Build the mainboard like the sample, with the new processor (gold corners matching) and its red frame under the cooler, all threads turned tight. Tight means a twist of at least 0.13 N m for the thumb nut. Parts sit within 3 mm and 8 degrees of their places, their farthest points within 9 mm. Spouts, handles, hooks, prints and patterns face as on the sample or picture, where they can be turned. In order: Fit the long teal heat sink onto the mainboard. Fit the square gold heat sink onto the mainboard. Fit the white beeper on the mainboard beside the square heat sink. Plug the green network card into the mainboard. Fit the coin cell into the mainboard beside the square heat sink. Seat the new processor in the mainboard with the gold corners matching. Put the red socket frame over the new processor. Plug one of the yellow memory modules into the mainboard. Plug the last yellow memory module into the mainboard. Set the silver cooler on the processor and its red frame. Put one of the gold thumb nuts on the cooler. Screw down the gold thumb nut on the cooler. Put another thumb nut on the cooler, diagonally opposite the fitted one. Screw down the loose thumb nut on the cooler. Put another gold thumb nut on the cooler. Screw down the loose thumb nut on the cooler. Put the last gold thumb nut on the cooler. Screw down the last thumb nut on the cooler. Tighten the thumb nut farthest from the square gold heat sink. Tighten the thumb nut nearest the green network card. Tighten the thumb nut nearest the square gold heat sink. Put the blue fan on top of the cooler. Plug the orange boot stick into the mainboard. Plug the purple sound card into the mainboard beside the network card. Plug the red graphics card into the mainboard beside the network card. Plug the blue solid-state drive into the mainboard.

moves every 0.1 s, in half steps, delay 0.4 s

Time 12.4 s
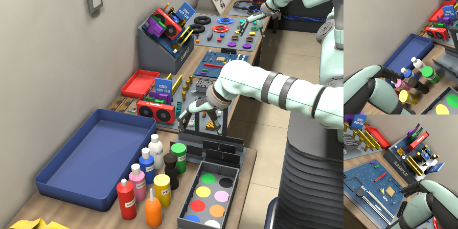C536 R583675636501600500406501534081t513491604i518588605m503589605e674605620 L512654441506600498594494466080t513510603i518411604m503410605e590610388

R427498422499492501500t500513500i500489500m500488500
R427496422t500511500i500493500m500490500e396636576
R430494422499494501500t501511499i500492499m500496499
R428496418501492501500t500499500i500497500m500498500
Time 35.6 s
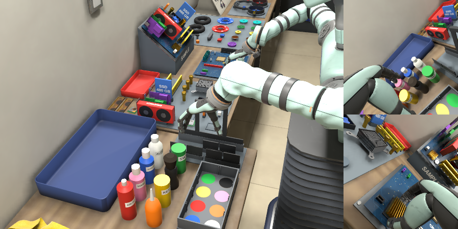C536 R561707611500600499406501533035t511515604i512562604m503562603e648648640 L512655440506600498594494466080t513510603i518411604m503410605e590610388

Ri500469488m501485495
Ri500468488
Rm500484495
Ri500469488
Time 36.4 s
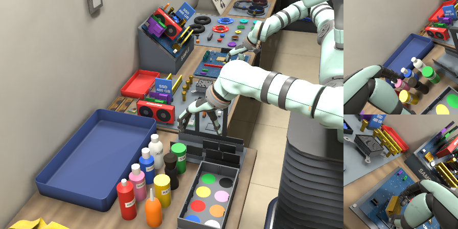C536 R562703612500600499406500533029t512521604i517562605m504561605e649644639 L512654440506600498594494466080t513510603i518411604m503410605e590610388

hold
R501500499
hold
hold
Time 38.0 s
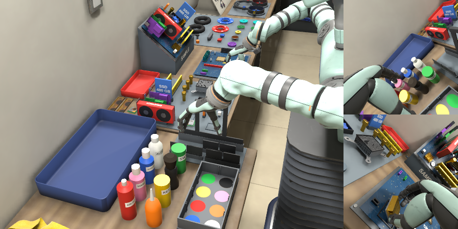C536 R562703611500600500406500533029t513520604i518562605m503561605e649645639 L512654440506600498594494466080t513510603i518411604m503410605e590610388

R501514501
R501516501
R503520503
R503520505
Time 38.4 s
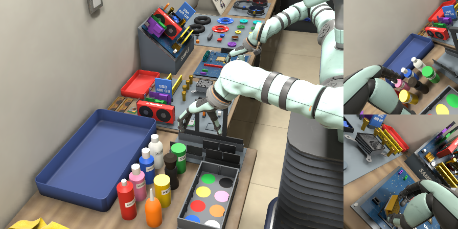C536 R562704611500600501406499533029t515520604i519561605m504560604e648645639 L512654440506600498594494466080t513510603i518411604m503410605e590610388

R503524505t502541480i498475491m500489497
R503526505
R505528507
R505528510
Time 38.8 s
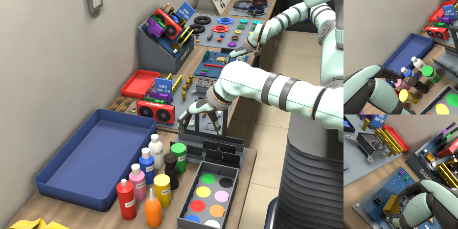C536 R561705611499600501405498532029t517519605i519560605m504560603e648647640 L512655440506600498594494466080t513510603i518411604m503410605e590610388

R505528510
hold
hold
Rt502543478i499473490m500488499
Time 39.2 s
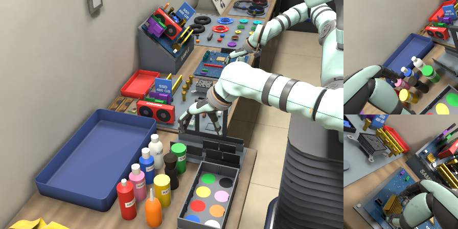C536 R561705610498600502405498532029t517518605i518560605m504560602e648648640 L513655439506600498594494466080t513510603i518411604m503410605e590610388

R506530511t502544476i499472489
R505534510
R506534511
hold
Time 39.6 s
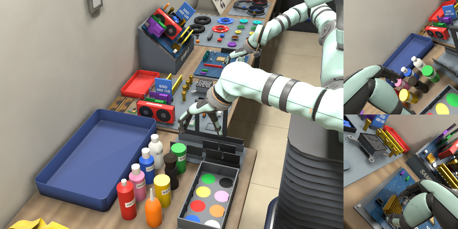C536 R561705610498600502405498532029t517518605i517560605m504560602e648648639 L513655439506600498594494466080t513510603i518411604m503410605e590610388

hold
R506532511t502546474i496472488m500487499
R506534511
R506536511i497471488
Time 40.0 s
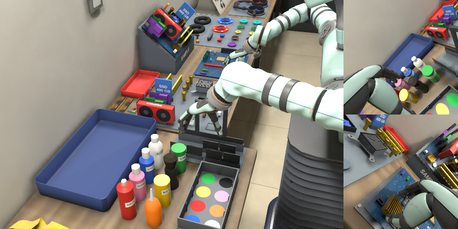C536 R561706610498600502405497532029t517518605i521560605m504560601e648648640 L513655439506600498594494466080t513510603i518411604m503410605e590610388

hold
hold
hold
R506524508498502496500
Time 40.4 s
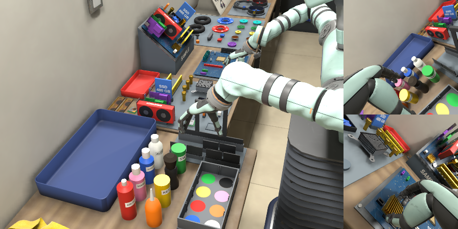C536 R561706610498600502405497532029t517518604i518560605m504560600e648649640 L513655439505600498594494466080t513510603i518411604m503410605e590610388

R506516505500502497500
R503508503499500499500
R501504499499500499500
R501504499
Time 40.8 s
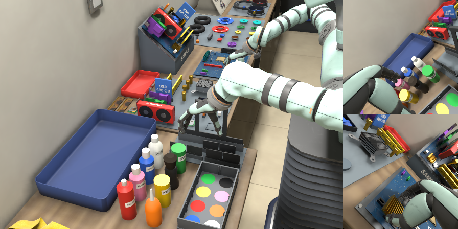C536 R561706610498600502405497532029t517518604i515560605m504560599e648649640 L513655439506600498594494466080t513510603i518411604m503410605e590610388

hold
hold
hold
Rt502543477i502471488
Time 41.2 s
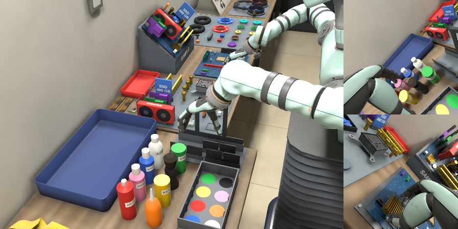C536 R561706610497600503405496532029t517519604i515560605m503560601e647649640 L512654441506600498594494466080t513510603i518411604m503410605e590610388

Rt500537483i502476491m501490499
R501500499t499531488i501481494m501492500
R501494499t498527491i500483495m501493501
Rt498524492i501485496m501494500
Rt499522494i501486497
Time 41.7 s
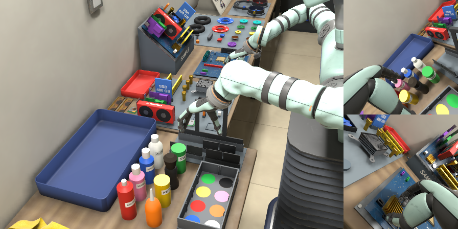C536 R561705610498600503405497532029t517519604i516561605m503560602e647649640 L512654440505600498594494466080t513510603i518411604m503410605e590610388

Rt499521494i500487497m500495499
Rt500520495i500488497
Rt500519495m500496499
R503496500503500500500i500489497
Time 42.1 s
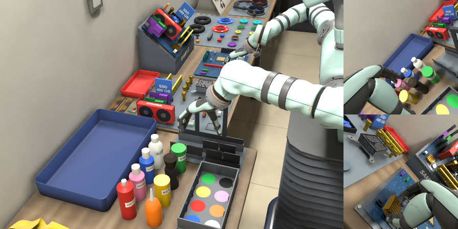C536 R561705610498600503405497532030t516518604i517561605m503560603e647648640 L512654440506600498594494466080t513510603i518411604m503410605e590610388

R503492500508500499500t500518495
R501492501515502498500
R503496503524502494500
R504498501528502493500t501517496
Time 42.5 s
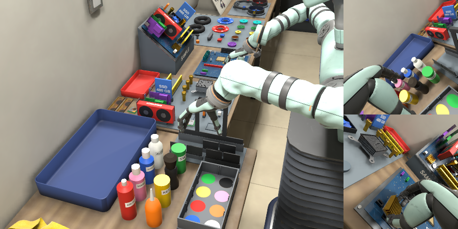C536 R561705610498600502405497532030t516518605i517561605m503560603e647648640 L512654440506600498594494466080t513510603i518411604m503410605e590610388

R504500501531502492500
R504500501529502494500
R501498501522502496500
R501498501515502498500
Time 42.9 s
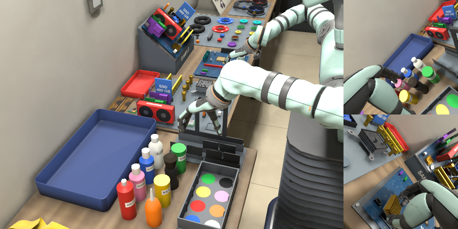C536 R561704610501599514405496532030t516519604i518562605m503560604e644650640 L512654440506600498594494466080t513510603i518411604m503410605e590610388

R503500500510502498500t502517496i499489498m500495499
R503498500505502497500
hold
Rt501516496
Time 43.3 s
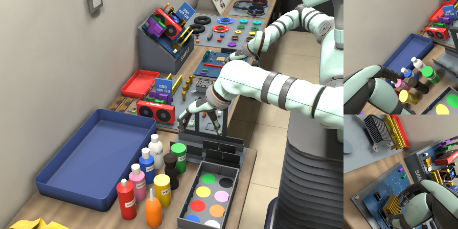C536 R562704612505594534406494533030t516518604i518562605m503560604e637655639 L512654440506600498594494466080t513510603i518411604m503410605e590610388

hold
R503500500500498500500
R503500500507494495500
R503500500514490491500
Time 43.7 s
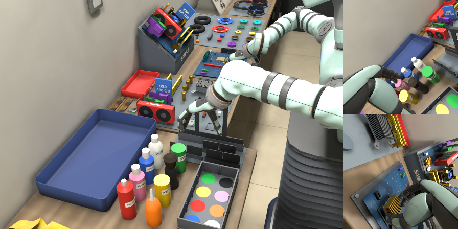C536 R562704612507592538406494534030t518519604i517562605m503560604e635657638 L512654440506600498594494466080t513510603i518411604m503410605e591610388

R503502500509492492500
Rt499515496m501495498
R501502499
R501502499
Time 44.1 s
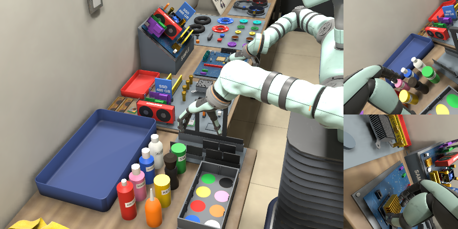C536 R562704612508591540405494532030t519519604i517562605m503560604e635657638 L512654440506600498594494466080t513510603i518411604m503410605e591610388

R503504500
R503504500
R501502499
hold
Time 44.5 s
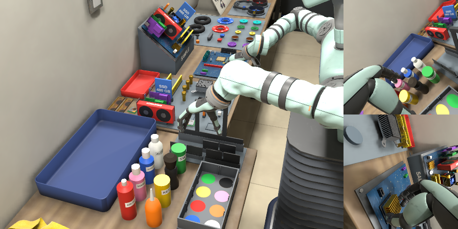C536 R562705612510589544404496528030t519519604i517562605m504560604e634658638 L512654440506600498594494466080t513510603i518411604m503410605e591610388

hold
R501498501500500500500
hold
hold
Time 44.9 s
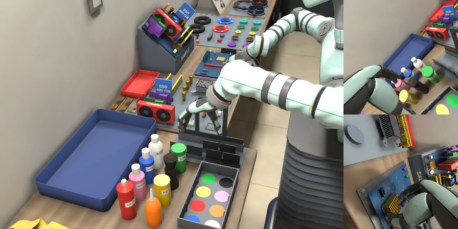C536 R562706612509589544404496528030t518519604i517562605m504560603e634659638 L512654440506600498594494466080t513510603i518411604m503410605e590610388

hold
Rt499513497i500490498
Rt500505499i500496499m500498499
R501498499t500499500i500501500m500501500
Rt500499500
Rt500499500i500502500m500502500
Rt500498500i500502500m500503500
Rt500495500i500504500m500505501
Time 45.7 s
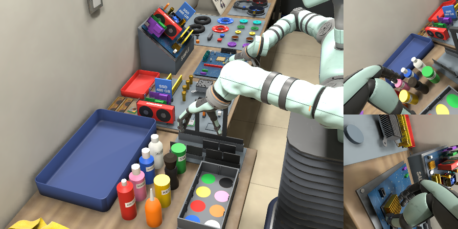C536 R562706612509589544404496528030t518518604i517562605m504560603e634658638 L512654440506600498594494466080t513510603i518411604m503410605e590610388

Rt498493500i500504500m500506501
Rt496495500i501503500m500505502
Rt496497500
Rt497499500
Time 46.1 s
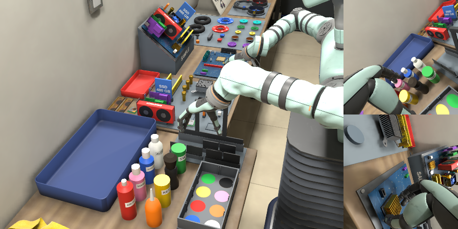C536 R562706612509589544404496528035t518516604i517565605m503562603e634659638 L512654440506600498594494466080t513510603i518411604m503410605e590610388

R503498500
Rt499500500
R503492500
R503484500
R503482500493500502500
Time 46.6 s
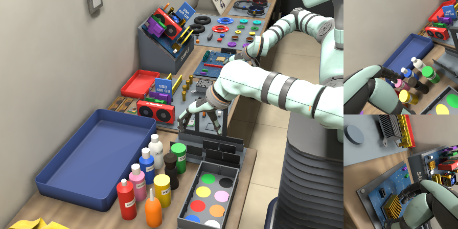C536 R562706612509589544404496528046t514510605i518568606m503568605e634659638 L512654440506600498594494466080t513510603i518411604m503410605e590610388

R501486501485502505500t499502500i500498500m500498500
R502490504476502506500t499505500i500495500m500495500
R502494504469502508500m500495500
R501494501465504509500t500505500i500495500m500495500
R501496501465504509500t500504500i500494500m500495500
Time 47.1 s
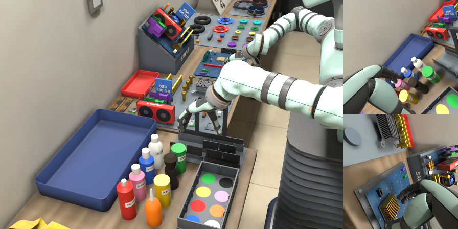C536 R562704612509590543404496528046t513510605i518568606m503568605e635657638 L512654440506600498594494466080t513510603i518411604m503410605e590610388

R500496503469504508500t500504500i500494500m500495500
R500496503475504507500t500504500i500494500m500495500
R501496501482502505500t500504500i500494500m500495500
R501496501487502502500t500505500i500494500m500495500
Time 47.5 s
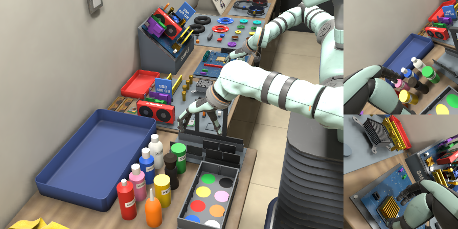C536 R562703612505597522405498531036t512515605i518564606m503563605e642651640 L512654440506600498594494466080t513510603i518411604m503410605e591610388

Rt500505500i500494500m500495500
R503498500t500505500i500494500m500495500
Rt500505500i500494500m500495500
Rt500505500i500494500m500495500
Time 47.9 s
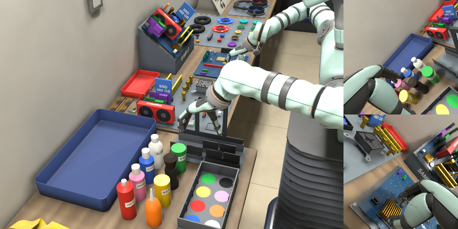C536 R562703612500600503406499534025t513519605i518556606m504557605e648646640 L512654440506600498594494466080t513510603i518411604m503410605e590610388

Rt500505500i500493500m500495500
Rt500505500i500494500m500495500
Rt500505500m500495500
R501498499t500506500m500495500
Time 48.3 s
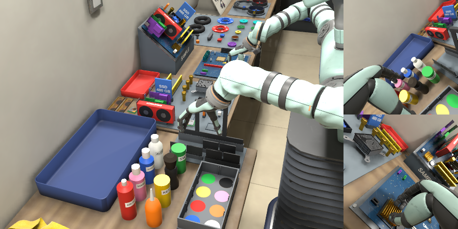C536 R562703612500600500406500534013t513524605i518549606m504551605e649646639 L512654440506600498594494466080t513510603i518411604m503410605e590610388

R501500499t500506500
R503504500t500504500i500499500m500499500
R503504500t501512496i499492497m500496498
R503506500t502521490i498485493m500493496
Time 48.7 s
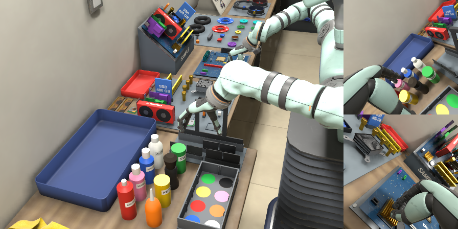C536 R562703612500600500406500534001t513530605i518543606m504545606e649646639 L512654440506600498594494466080t513510603i518411604m503410605e590610388

R501510501t504528485i498481490m501490495
R500512503t505533480i497478487m501490494
R499516504t507534477i497478486m502490494
R500516503t507531479i497479487m502491494
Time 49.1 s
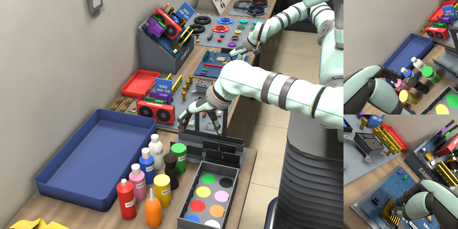C536 R562704611500600500406500534000t513534605i518542606m504542605e648646639 L512654440506600498594494466080t513510603i518411604m503410605e590610388

Rt508532477i497478485m501490493
hold
hold
Ri497479486
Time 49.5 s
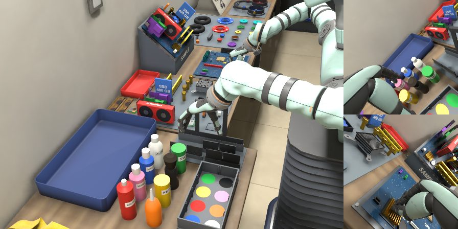C536 R562704611500600500406500534000t511540603i518538604m503539604e648647639 L513654440506600498594494466080t513510603i518411604m503410605e590610388

R500516503t508534474i497477484m501488492
R500518503t508534473
R500522503t508535473i497476483
R503524503
R503524503
hold
